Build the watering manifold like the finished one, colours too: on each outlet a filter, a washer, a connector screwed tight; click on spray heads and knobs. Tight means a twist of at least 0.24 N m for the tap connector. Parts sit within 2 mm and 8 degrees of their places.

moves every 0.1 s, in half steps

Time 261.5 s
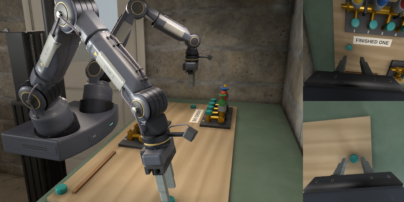C516 R503603392519598493466500406046e446492433 L548579585500600500466500406040e480481577

R498538500
R498528500
R498514500
R498504502
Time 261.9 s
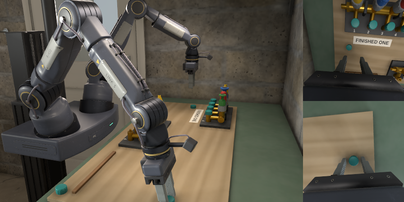C516 R503608392519598493466500406046e448495431 L548579585500600500466500406040e480481577

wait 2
R498498500500500500460
R498498500500500500460
R498498500500500500460
hold
R498500502500500498460
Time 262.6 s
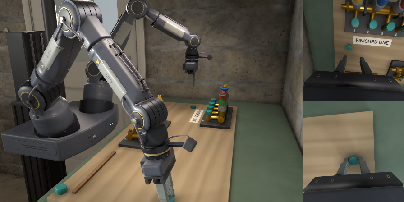C516 R502608392518598493466500406029e448495431 L548579585500600500466500406040e480481577

hold
R498498502
R497488508
R495472517
